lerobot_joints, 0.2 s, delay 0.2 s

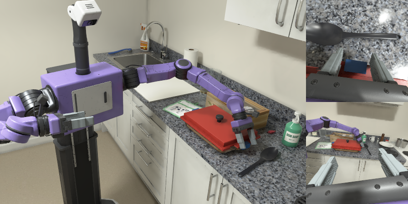R joints 145 97 51 129 150 57 -97, 397 -174 342, 18 98 -7, 95 -16 29, 94. L joints 111 69 52 72 101 48 -31, 634 526 65, 57 -11 -82, -19 -98 0, 62. Torso joints 780. Base. Camera 1169 -542 823, -68 59 -45, 64 76 3
{"right_j1.pos": 145.1, "right_j2.pos": 97.2, "right_j3.pos": 50.5, "right_j4.pos": 128.8, "right_j5.pos": 149.8, "right_j6.pos": 56.8, "right_j7.pos": -96.8, "right_grip.pos": 100, "left_j1.pos": 111.4, "left_j2.pos": 69.4, "left_j3.pos": 51.8, "left_j4.pos": 71.8, "left_j5.pos": 101.1, "left_j6.pos": 48.2, "left_j7.pos": -31.1, "left_grip.pos": 66, "t1.pos": 780.1, "forward.pos": 0.0, "left.pos": 0.0, "turn_left.pos": 0.0}

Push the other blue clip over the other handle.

{"right_j1.pos": 145.1, "right_j2.pos": 97.2, "right_j3.pos": 50.5, "right_j4.pos": 128.8, "right_j5.pos": 149.9, "right_j6.pos": 56.8, "right_j7.pos": -96.8, "right_grip.pos": 100, "left_j1.pos": 116.6, "left_j2.pos": 69.0, "left_j3.pos": 51.9, "left_j4.pos": 71.4, "left_j5.pos": 98.4, "left_j6.pos": 54.5, "left_j7.pos": -31.5, "left_grip.pos": 100, "t1.pos": 780.1, "forward.pos": 0.1, "left.pos": 0.0, "turn_left.pos": 0.0}
